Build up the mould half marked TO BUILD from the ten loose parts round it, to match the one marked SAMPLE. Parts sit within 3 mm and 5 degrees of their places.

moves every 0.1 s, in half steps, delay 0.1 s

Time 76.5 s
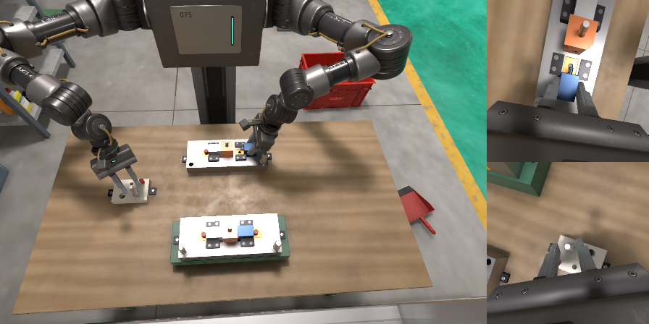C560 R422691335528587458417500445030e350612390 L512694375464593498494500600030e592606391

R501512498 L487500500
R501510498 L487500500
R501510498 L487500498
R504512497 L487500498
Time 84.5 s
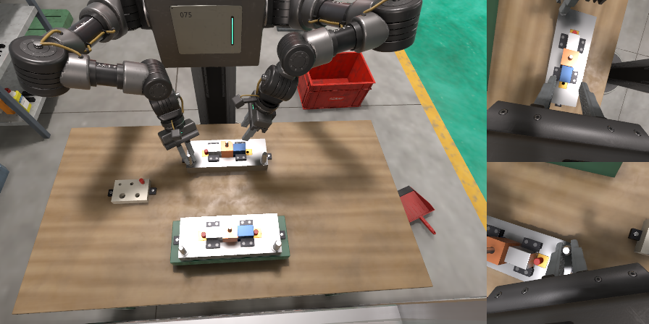C560 R464693361527587458416499446013e395605370 L508670375464593498494500600042e590590396

R500508500
hold
hold
R500500500
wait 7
R500500500500500500512
hold
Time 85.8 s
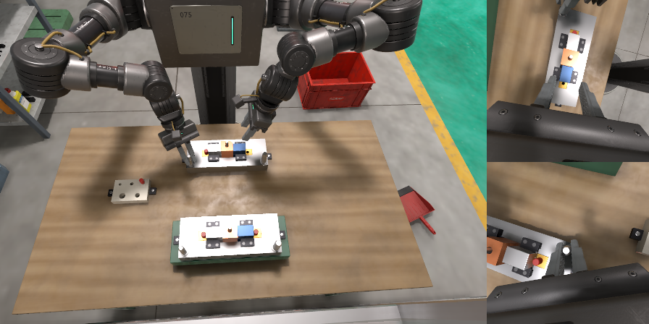C560 R464693361527587458416499446013e395605369 L508670375464593498494500600042e590590396

hold
hold
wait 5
R501500503
hold
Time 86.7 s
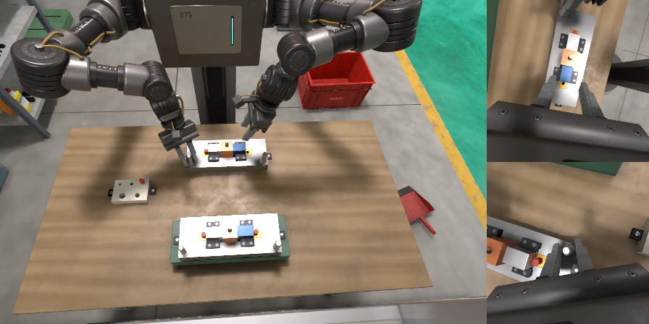C560 R464693361527587458416499446025e395605369 L508670375464593498494500600042e590590396

hold
hold
R496478504
R492456507500500500540
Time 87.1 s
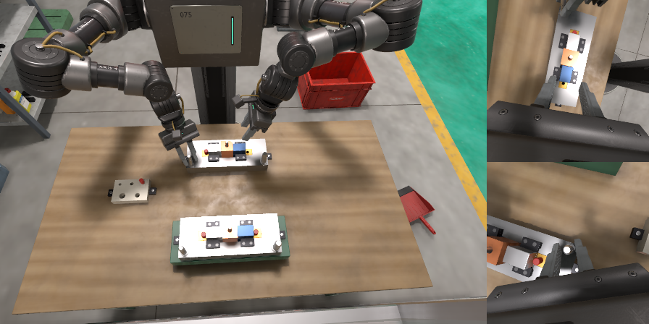C560 R464692361527587458416500446025e395604370 L508670375464593498494500600042e590590396

R483430503500500500540
R469422496500500500540 L496500500500500500488
R442430482501500498540 L477504493
R413452473500500500526 L453510483499498502500
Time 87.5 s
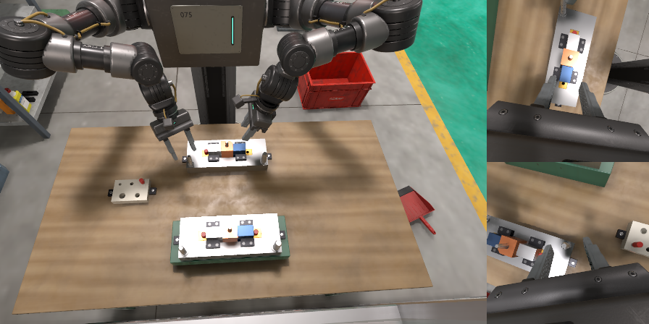C560 R458678360527586458416500446065e384594375 L506670375464593498494500600042e588590395

R396470471e370500552 L425518472499496502500
R390476475e372506561 L404520464500492504500
R391480482e372516569 L394520461498490508500
R391480486502500501500e382520576 L392518462497488510500
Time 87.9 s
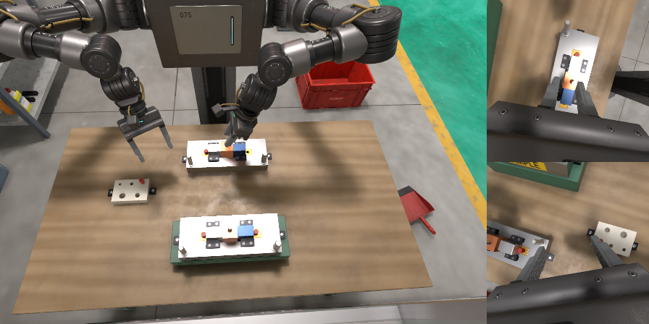C560 R436672356527586458416500446079e359595388 L489674368461592496490499599030e574593386

R390482492e390526582 L392518462497488510500
R388482496500500500500e400526589 L391518459497488510500
R390484501 L391520459497488510500
R390484506 L392520460496486509500
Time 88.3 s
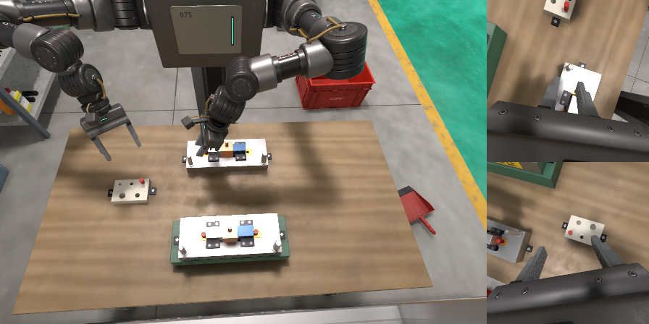C560 R414669355528586458416500445079e338601406 L467678361456590492482499598030e555599379

R390482506 L393520458496486509500
R392482502 L393520458497488510500
R399482497 L393524458497488510500
R412484492 L395528459496488507500
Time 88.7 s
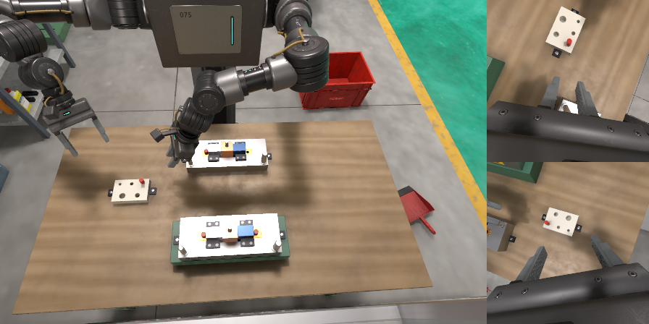C560 R392665356528586458416500445079e326609424 L445682353452587487473499596030e536606376

R431486490 L406534465497492505500
R450490493 L421538470497494505500
R475494497 L450542480
L472540489
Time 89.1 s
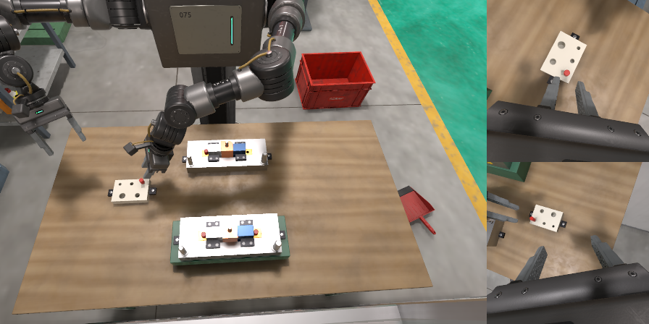C560 R380663355528586458416500445079e323612430 L428691347450585484469499595030e520614377

L492524494
L499510497
hold
hold
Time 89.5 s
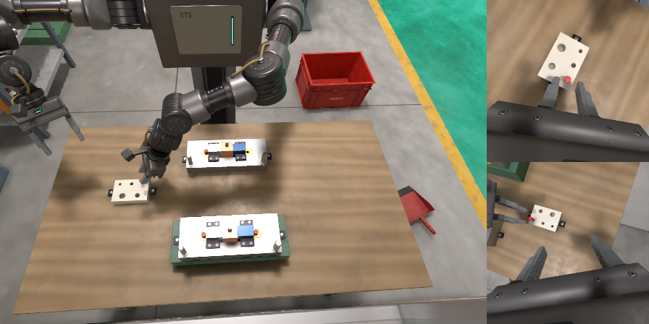C560 R381663355527587458416500445079e323612430 L427693346450585484469500595030e518617378

hold
L499514497
L497528496498500499500
L495532497
L494524499
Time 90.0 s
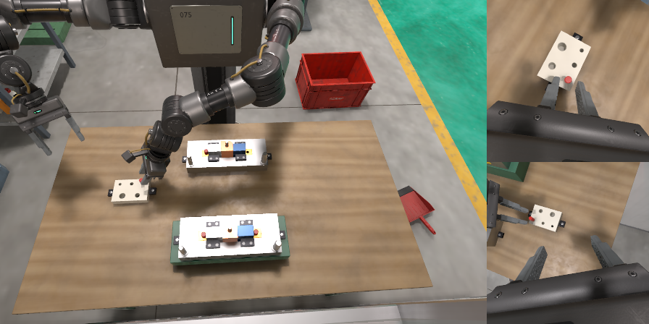C560 R381663355527587458416500445079e323612430 L426697346450585483469501595030e517620378

L496514500
hold
hold
L502500501500500500470
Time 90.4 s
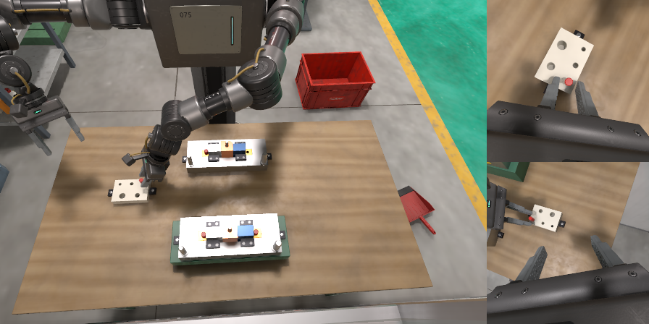C560 R381663355527587458416500445079e323612430 L426699346450585483469501595030e516621378

hold
hold
hold
hold
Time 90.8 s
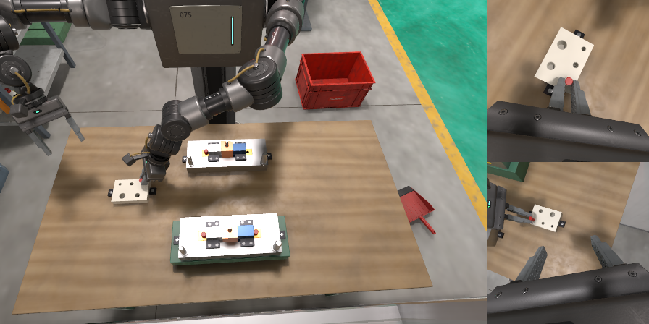C560 R381663355527587458416500445079e323612430 L426699346450585483469501595012e516621378

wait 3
L500486500
L500474500
L500460500
L504452502
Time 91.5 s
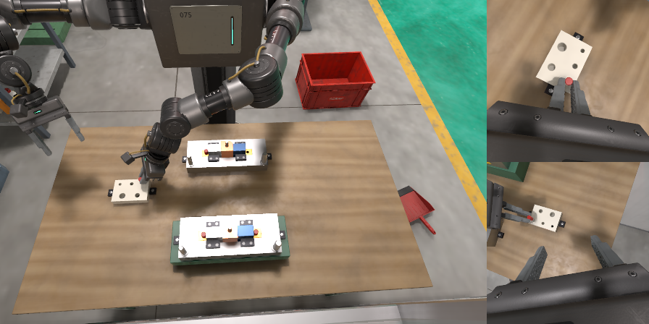C560 R381663355527587458416500445079e323612430 L426695346450585483469501595012e516618378

L519438507e527450500
L540428513500502500500e546440498
L565430521500506500500e573442496
R502498501 L584440528502508501500e593450497
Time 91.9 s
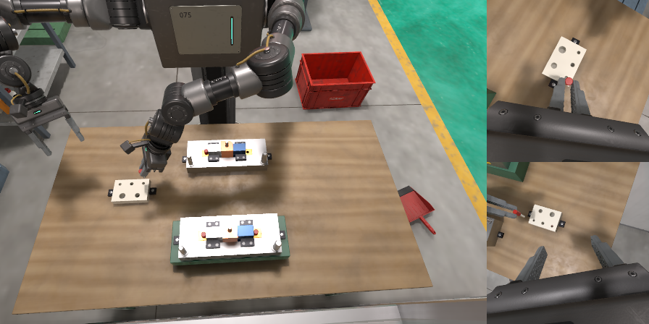C560 R380663355527586458416500445079e323612430 L433682348450585483470501595012e525608377

L598454533502508501500
L601464534502510501500
L604472533501510498500
L608478535501510498500
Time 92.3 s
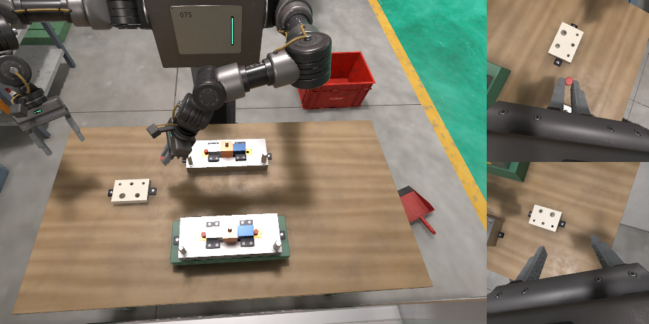C560 R381663355527586458416500445079e323612430 L453674354449585486476501597012e547601378

L607484537501510498500
L609490536502510501500
L608494535502510501500
L608498535503510499500
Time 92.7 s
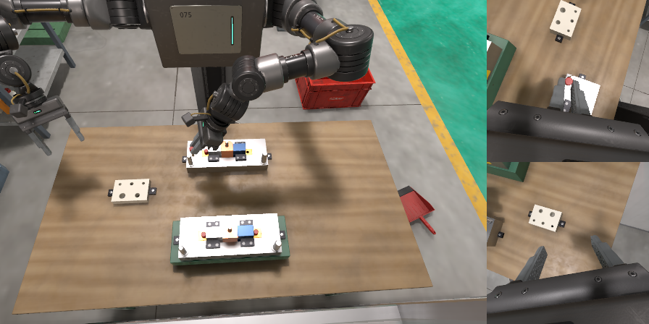C560 R381663355527586458416500445079e323612430 L475671361448585490482501598012e570599382

L608502535501510498500e599496544
L608506535501510498500
L607510537500510500500
L607516537500510500500
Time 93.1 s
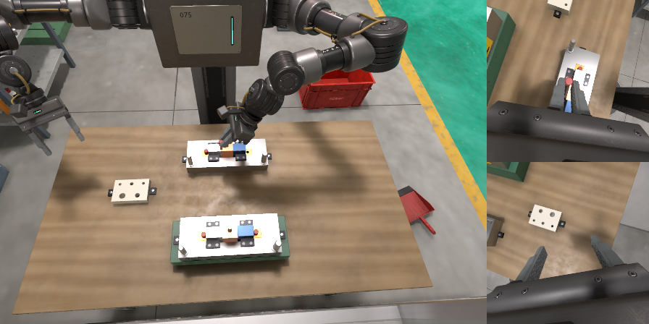C560 R380663355527586458416500445079e323612430 L496672368448585493489501599012e590600392

L605526536500508500500
L596538536503508499500e576524558
L565554530
L532562520
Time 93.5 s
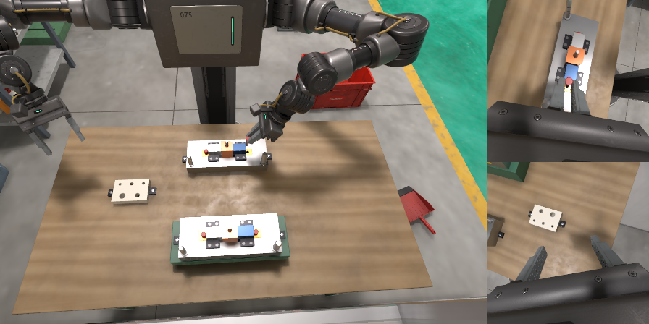C560 R381663355527587458416500445079e323612430 L515679374448585496494500600012e606605402

L500556509
L484540501
L483520498
hold
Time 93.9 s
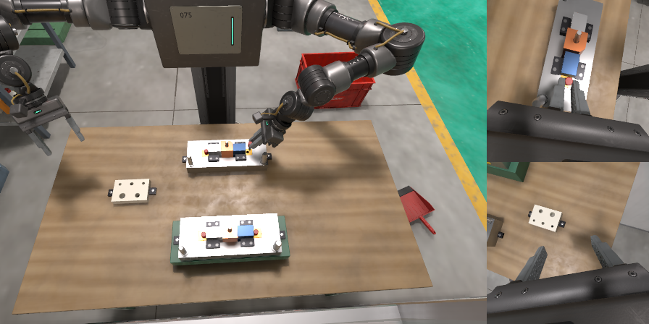C560 R381663355527587458416500445079e323612430 L513688375448585497494500600012e605611400

L500500500
hold
hold
L500502500
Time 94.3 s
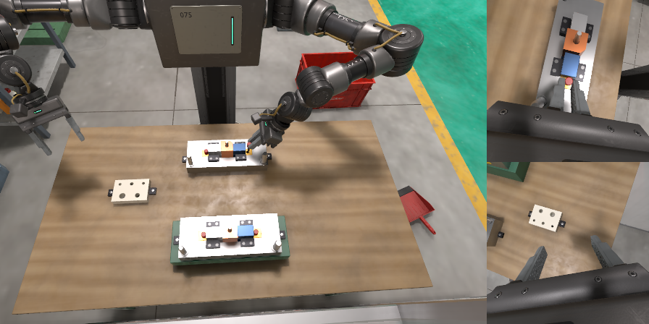C560 R381663355527587458416500445079e323612430 L513688375448585497494500600012e605611400

L498504499499502502500
L498504499
L498506499
L498506499
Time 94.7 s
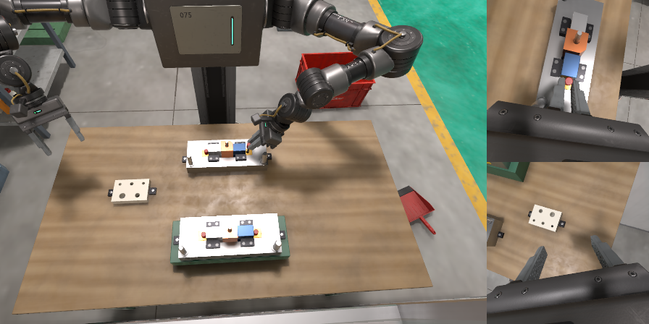C560 R381663355527587458416500445079e323612430 L513689375447585497495500600012e605612400

L498508499
L500510500
L502512501
L502510501
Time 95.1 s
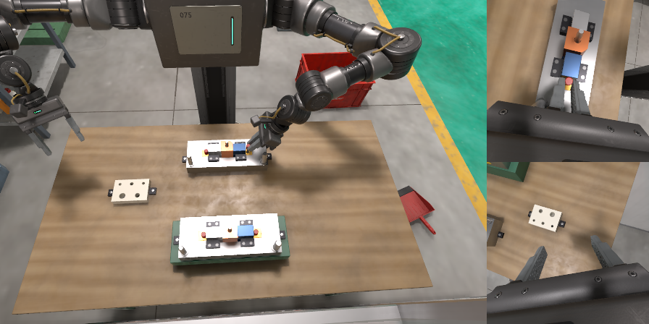C560 R381663355527587458416500445079e323612430 L513691375447585497495500600012e605614399

L500510500
L500510500
L500512500
L500510500
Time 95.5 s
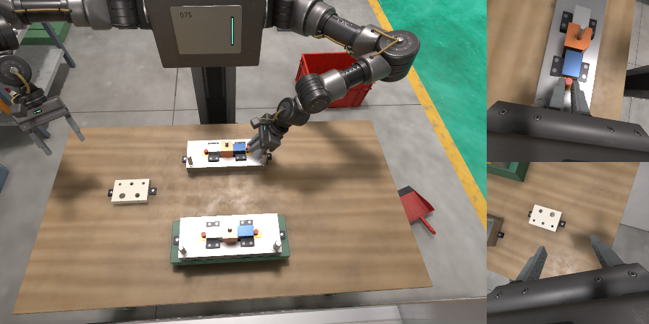C560 R381663355527587458416500445079e323612430 L513693375447585497495500600012e605615399

L500510500
L502510501
L502512501
L500512500
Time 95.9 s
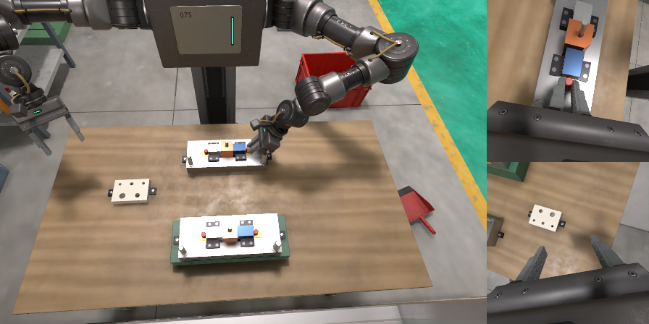C560 R381663355527587458416500445079e323612430 L513696375447585497495500600012e605617399

L500510500
L500506500
hold
L502502501
hold
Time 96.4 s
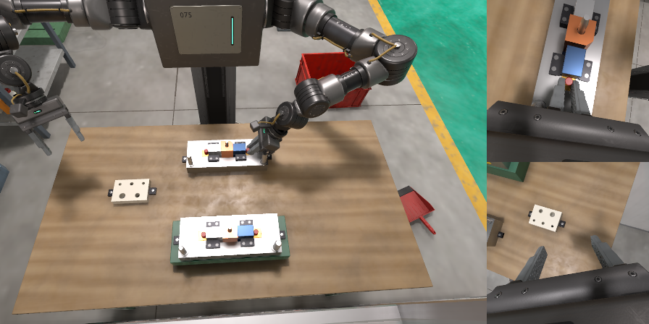C560 R381663355527586458416500445079e323612430 L513697375447585497495501600012e604618399

hold
L500502500500500500512
hold
hold
hold
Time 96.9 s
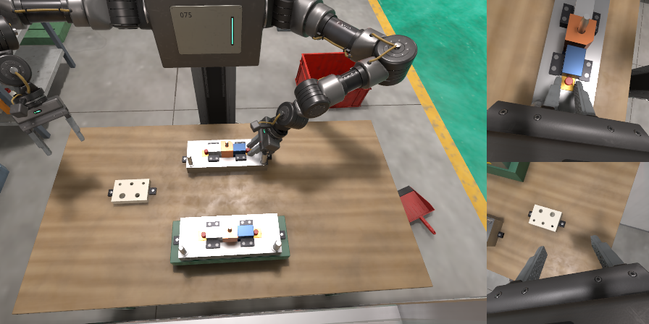C560 R381663355527587458416500445079e323612430 L513697375447585497495501600024e604618399

L500500500
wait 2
L508476502
L514448503500498500540
L514418507499498497540e515440523
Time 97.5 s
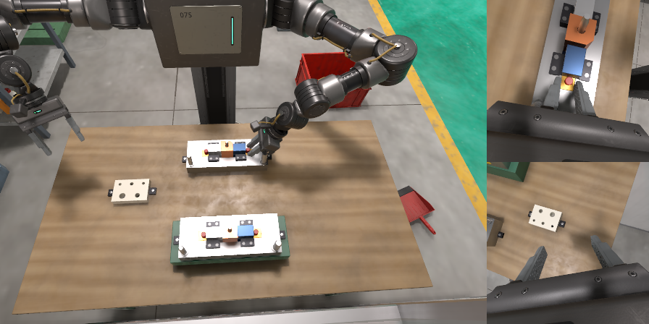C560 R381663355527587458416500445079e323612430 L514692375447585496494501600024e606615400

L508402515499496497540e510428525
L500388518501494498540e506422528
L496386522502494496538e504422529
L493386523502494496500e495422529
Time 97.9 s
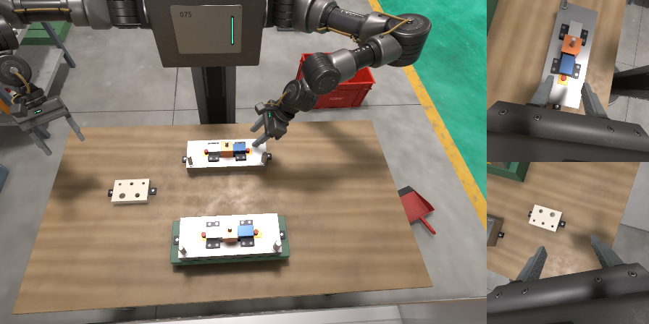C560 R381663355527587458416500445079e323612430 L515671378449586494490501600071e608600406

L493386523501492498500e493424532
L493396523501494498500e495432533
L492404521501496498500
L495426515501496498500
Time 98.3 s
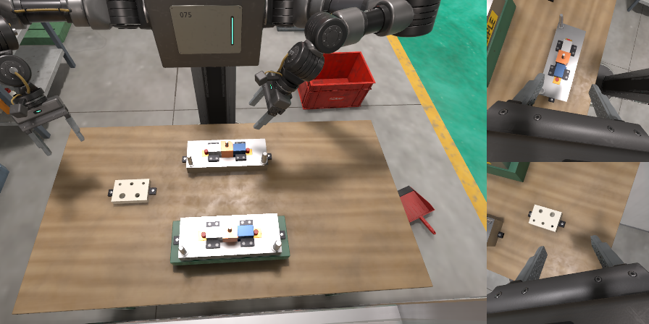C560 R381663355527587458416500445079e323612430 L514652383450586492486501599081e607586412

L497446510
L500472504
hold
L500500500
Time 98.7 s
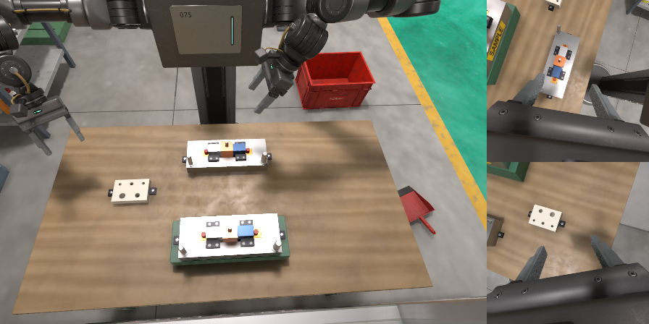C560 R381663355527587458416500445079e323612430 L513643384451587492485501599081e606583415

L500500500
hold
hold
hold
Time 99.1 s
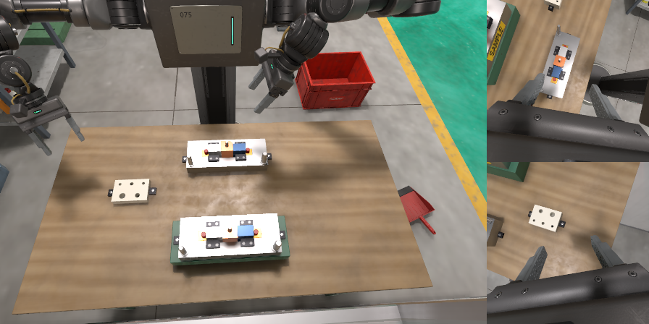C560 R381663355527587458416500445079e323612430 L513643384451587492485501599081e606583415

hold
hold
hold
hold
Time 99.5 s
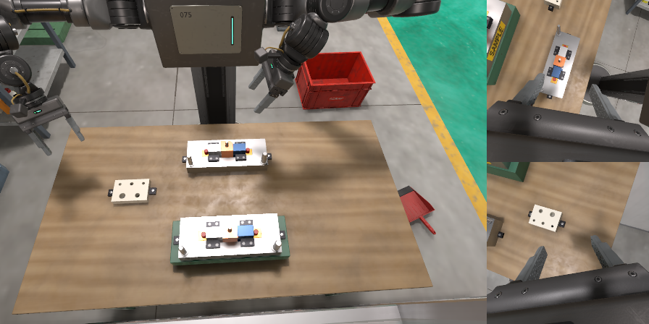C560 R381663355527587458416500445079e323612430 L514643384451587492485501599081e606583415

done
